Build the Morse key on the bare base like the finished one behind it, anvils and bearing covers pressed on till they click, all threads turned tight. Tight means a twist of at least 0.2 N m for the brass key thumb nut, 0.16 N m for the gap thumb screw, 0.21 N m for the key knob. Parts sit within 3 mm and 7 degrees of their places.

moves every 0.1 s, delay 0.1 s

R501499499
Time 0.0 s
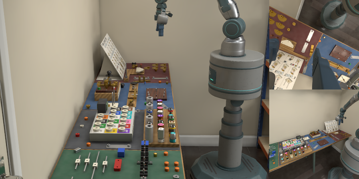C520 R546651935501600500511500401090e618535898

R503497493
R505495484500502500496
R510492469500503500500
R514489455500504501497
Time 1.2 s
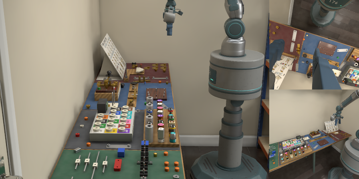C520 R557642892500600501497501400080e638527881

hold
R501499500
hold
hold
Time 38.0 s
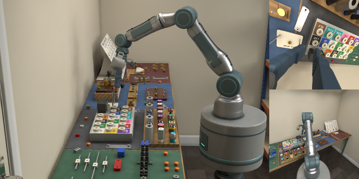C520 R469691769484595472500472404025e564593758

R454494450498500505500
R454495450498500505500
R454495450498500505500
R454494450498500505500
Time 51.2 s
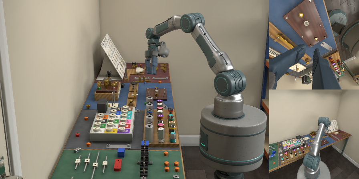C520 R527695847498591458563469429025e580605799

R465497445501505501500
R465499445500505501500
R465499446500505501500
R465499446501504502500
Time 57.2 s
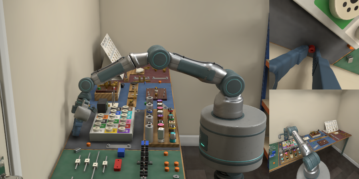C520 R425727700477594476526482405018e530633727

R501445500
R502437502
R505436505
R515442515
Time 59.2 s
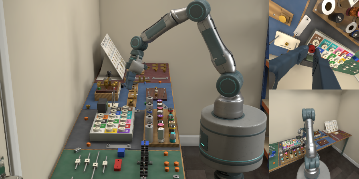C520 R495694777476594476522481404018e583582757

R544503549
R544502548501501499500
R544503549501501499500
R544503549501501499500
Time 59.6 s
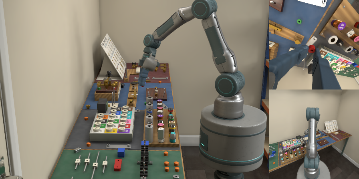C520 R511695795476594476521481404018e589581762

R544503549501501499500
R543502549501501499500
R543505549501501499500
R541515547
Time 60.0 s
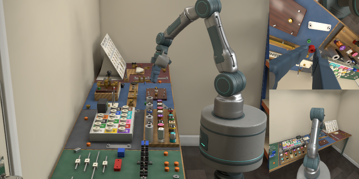C520 R532698817475594477519481404018e596581771

R536527542501501500500
R525537529
R514541516501501499500
R505535506
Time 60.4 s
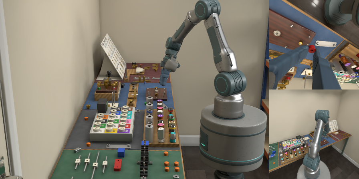C520 R543709829475594477518481403018e597585781

R501523502
R501510500
hold
hold
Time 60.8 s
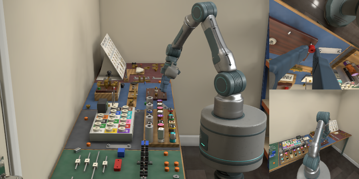C520 R543718830476594478518482403018e594589787

hold
hold
hold
R500499499
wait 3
R500500499
R499501499
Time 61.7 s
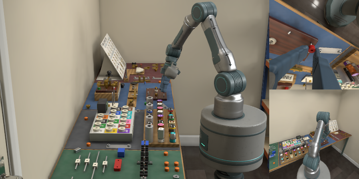C520 R543718830476594478518482403018e593589787

R499503499
R500504499500499501500
R501505499
R501504500500500500500
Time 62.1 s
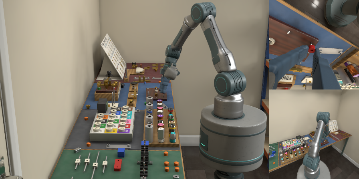C520 R542720830475594478518482403018e593590788

R501504499
R501505499
R501505499
R501505499
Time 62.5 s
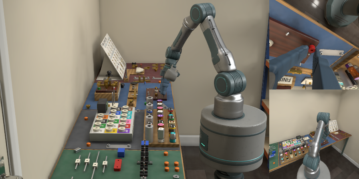C520 R543723830476594478518482403018e592591789

R501505499
R501505499
R501504499
R501503499
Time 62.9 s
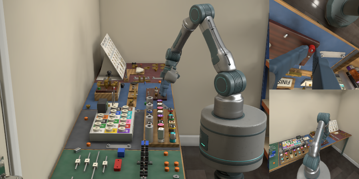C520 R543725830476594478518482403018e591593791

hold
hold
hold
R500499499500500500510
R500499499500500500508
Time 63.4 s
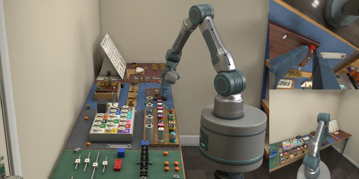C520 R543726830476594478518482403018e591593791

hold
R501499499
hold
R502498498
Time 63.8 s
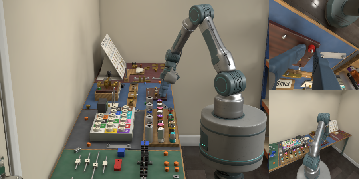C520 R543726830476594477518482403027e591593791

R501493497
R500485495500498500500
R498478488502492499500
R493473475505481496500
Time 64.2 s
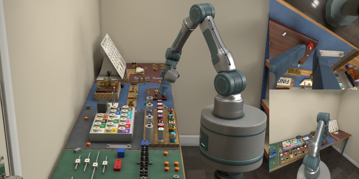C520 R542723829476594477521482404027e591591789

R489469462507471494497
R486464454509464494497
R485461451511461496500
R484460450512460497500
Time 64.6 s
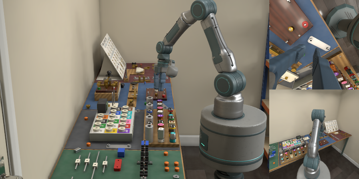C520 R536707810495599484565491424024e591582769

R485462453511462498500
R486467459510466500500
R489478469507474501500
R494494480504484501500
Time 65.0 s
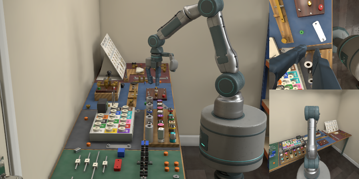C520 R530694793501600498593499463024e597576753

R497504491501492501500
R499504496500497501500
hold
hold
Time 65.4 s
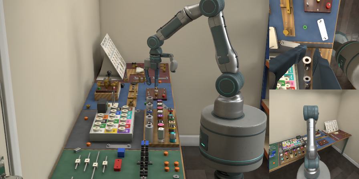C520 R528696791500600500596500471024e597576753

hold
B500499500
B499494500
B498487500
R501499501 B497480500
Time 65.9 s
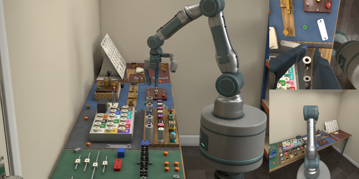C520 R528695792500600500595500470024e597576755

B496473500
B495466500
B494460500
B493454500
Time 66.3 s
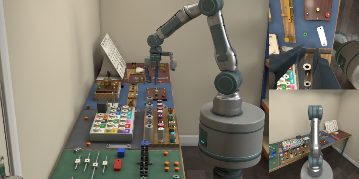C520 R529695805500600500595500470024e598576769

B492448500
B491443500
B490439500
B490435500
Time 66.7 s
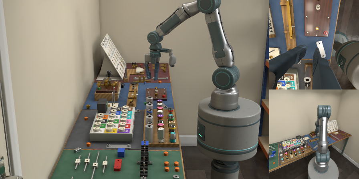C520 R530695827500600500595500470024e599576792

B490432500
B489429500
B489428500
B489426500
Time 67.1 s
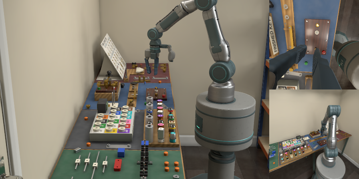C520 R531696857500600500595500470024e600576822

B489426500
B488426500
B488428500
B489429500
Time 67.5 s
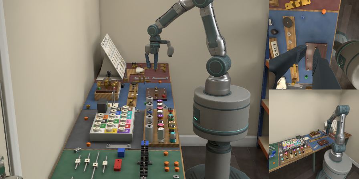C520 R532696884500600499595500470024e601576846

B490432500
B490435500
B491439500
B491443500
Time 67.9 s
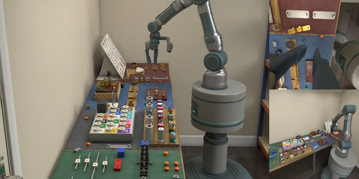C520 R534696914500600499595500470024e602576875

B492448500
B493453500
B494459500
B495466500
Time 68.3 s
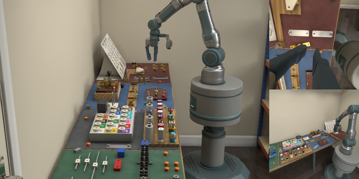C520 R535695936500600499595500470024e603576898

B496472500
B497479500
B498487500
B499494500
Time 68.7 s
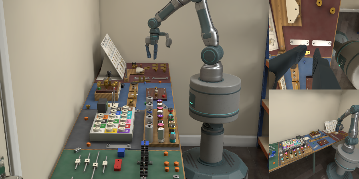C520 R535696949500600499595500470024e604576910

hold
hold
hold
R498504490
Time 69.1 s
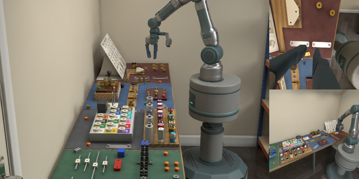C520 R535695950500600499595500470024e604576912

R494510479
R487519463
R483525451
R481529443
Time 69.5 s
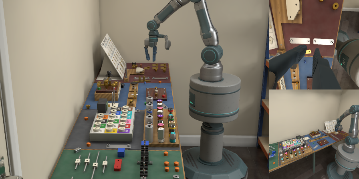C520 R531702939500600500595500470024e599578909

R481529442
R482528446
R484527453
R490523470
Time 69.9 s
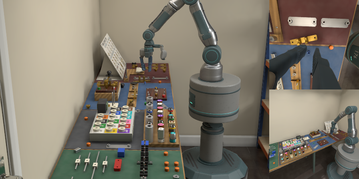C520 R523714917500600501595500470024e587582904

R496519486
R500510497
hold
hold
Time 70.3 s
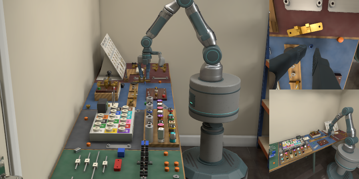C520 R521721911500600500595500470024e583584903

hold
R500506500500500500497
R499513501
R499519501500501500500
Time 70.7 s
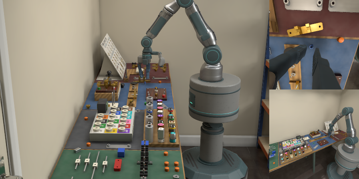C520 R521722911500600500595500470024e582584903

R500519501
R501517500
R501512500500500501497
R500506500
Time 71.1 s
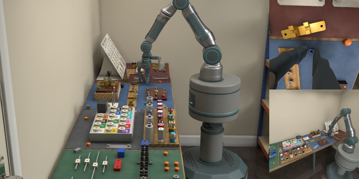C520 R520731912500600500595500469018e575588904

R498501501
R498499501500500500492
hold
hold
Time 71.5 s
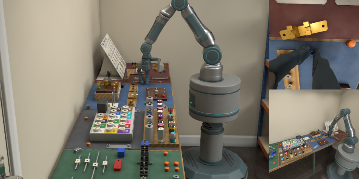C520 R519732912500600500595500469012e574589905

R501499499500500500496
hold
hold
hold
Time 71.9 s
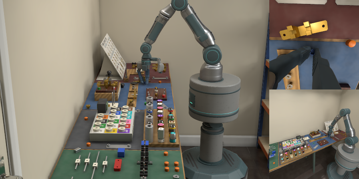C520 R519732912500600500595500469012e574589905

R501491499
R502482496
R507474484
R512473470500501500500
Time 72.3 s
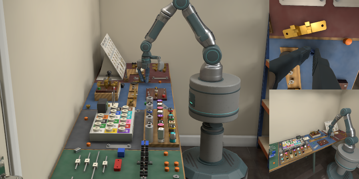C520 R520727911500600500595500469012e577587904

R516478455500502500500
R519485447500503500500
R520488443500503500500
R520488443499502500500
